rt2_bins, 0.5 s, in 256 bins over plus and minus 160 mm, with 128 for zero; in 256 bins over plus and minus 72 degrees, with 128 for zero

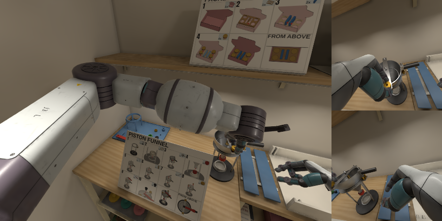R 517 -445 175, 27 71 -65, 93 -36 0, 10, tips 21 37 153, 23 80 154, 8 54 93. L 568 -246 269, 3 -24 -97, -100 -8 -1, 10, tips 22 -35 154, 24 -76 155, 9 -55 85. Base. Camera 139 10 695, 85 9 -52, 10 -99 0

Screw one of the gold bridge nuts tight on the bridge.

0 128 128 128 128 128 128 233 128 128 128 128 128 128 128 128 128 128 127 128 127 128 67 255 128 127 128 129 129 128 128 128 125 128 128 128
